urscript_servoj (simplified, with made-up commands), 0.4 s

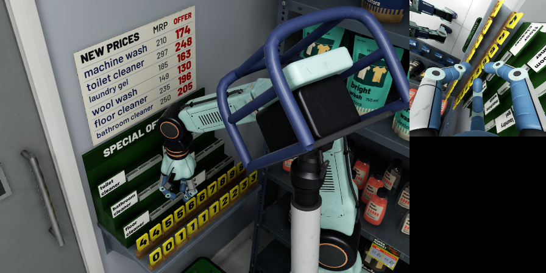R joints -21 2 109 -3 62 23, 370 139 1075, -1 0 -100, 100 -1 -1, 25, tips 0 -21 147, 18 10 146, -18 10 146. Torso joints 257. Base. Camera -254 697 1954, 54 -56 -63, -73 -69 0
servoj([-0.3654, 0.0411, 1.8937, -0.0585, 1.0764, 0.3989])
rq_move(210)
set_thumb([0.000, -0.021, 0.147])
set_index([0.018, 0.010, 0.146])
set_middle([-0.018, 0.010, 0.146])
set_torso([0.257])
set_base([0.000, 0.000, 0.0000])

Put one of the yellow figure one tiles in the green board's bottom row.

servoj([-0.3772, 0.1764, 1.9989, -0.0681, 0.8316, 0.4286])
rq_move(209)
set_index([0.018, 0.010, 0.147])
set_middle([-0.018, 0.010, 0.147])
